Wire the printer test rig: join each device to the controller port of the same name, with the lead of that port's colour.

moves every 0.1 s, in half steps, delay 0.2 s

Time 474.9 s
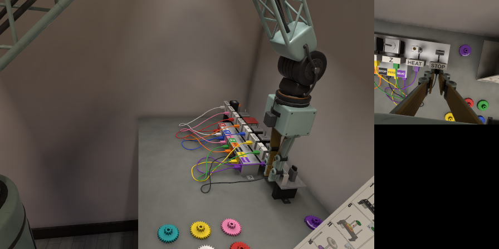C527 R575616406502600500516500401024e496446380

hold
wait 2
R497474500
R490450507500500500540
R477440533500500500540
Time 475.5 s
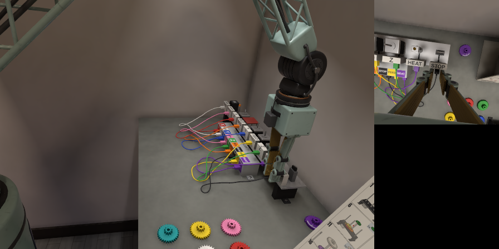C527 R575615406502600500516500401023e495445380

R465454563499500501540
R455472585499500501540
R451478592500500503540
R451486595500500503540
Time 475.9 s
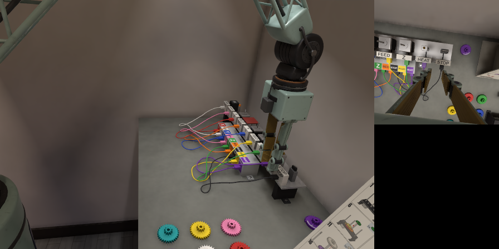C527 R570605414502600500516500401052e487439385

R453486596500498503540
R450484596501498501540
R451484595503500503540
R453486593503500503540
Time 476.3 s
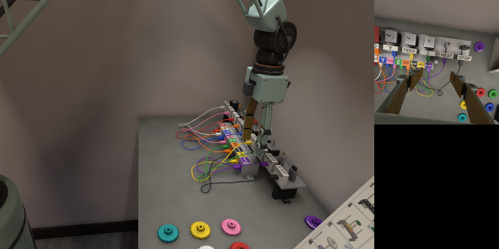C527 R560601434501600499517499401109e480438395

R456488590503500503540
R458490579503500503531
R466490564
R477492544
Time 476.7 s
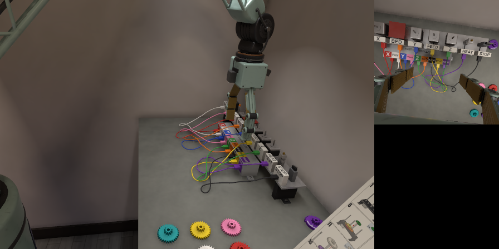C527 R550599453501600499516499401166e474437405

R487496529
R492500514
R497500506501500501500
hold
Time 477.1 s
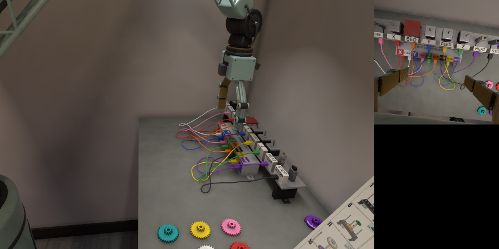C527 R545597461500600500516500401176e472438408

hold
R500500500
hold
hold
